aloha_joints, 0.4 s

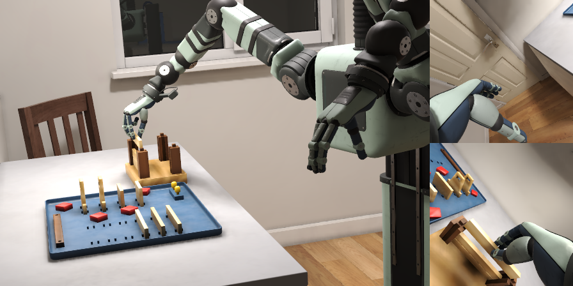R joints 155 47 -69 81 -47 -16 -34, 347 -666 136, 8 0 -100, 97 -23 7, 4, tips 12 31 105, 18 48 107, 4 48 106, -8 34 56. L joints 156 -13 -59 120 -56 -13 -13, 437 352 266, 0 0 -100, -100 0 0, 81, tips 13 10 103, 18 -89 104, 3 -89 105, -11 -90 102. Torso joints 682. Base. Camera 1144 1218 554, -48 -85 -22, -86 50 -7
[2.714, -0.226, -1.028, 2.100, -0.976, -0.220, -0.235, 1.00, 0.013, 0.010, 0.103, 0.018, -0.089, 0.104, 0.003, -0.089, 0.105, -0.011, -0.090, 0.102, 2.706, 0.828, -1.210, 1.411, -0.826, -0.283, -0.588, 0.05, 0.012, 0.031, 0.105, 0.018, 0.048, 0.107, 0.004, 0.048, 0.106, -0.008, 0.034, 0.056, 0.682, 0.000, 0.000, 0.000]

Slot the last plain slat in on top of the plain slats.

[2.714, -0.226, -1.028, 2.100, -0.976, -0.220, -0.235, 1.00, 0.013, 0.010, 0.103, 0.018, -0.089, 0.104, 0.003, -0.089, 0.105, -0.011, -0.090, 0.102, 2.696, 0.845, -1.200, 1.400, -0.825, -0.279, -0.595, 0.00, 0.012, 0.047, 0.100, 0.018, 0.042, 0.105, 0.004, 0.039, 0.102, -0.008, 0.034, 0.055, 0.682, 0.000, 0.000, 0.000]
